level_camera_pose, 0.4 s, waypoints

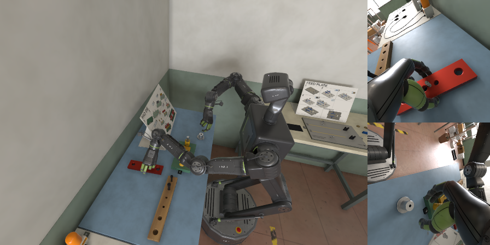R 181 798 874, -42 91 1, 26 13 -96, 46, tips 15 16 124, 24 77 125, 7 78 125, -10 40 66, -22 39 59. L -180 891 597, -21 98 4, 18 0 98, 54, tips 15 -14 124, 24 -82 125, 6 -82 125, -10 -40 66, -22 -39 59. Base. Camera 1758, 4 66 75, 100 -6 0
R545700469458591501526513404046t500500500i500500500m500500500r500500500l500500500 L455723399479598504518500598054t500500500i500500500m500500500r500500500l500500500 B500500500

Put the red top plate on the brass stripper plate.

Rr500500499l500500499 L455718400478597505523500597036t502468493i499518498m499518496r500500495l501500496
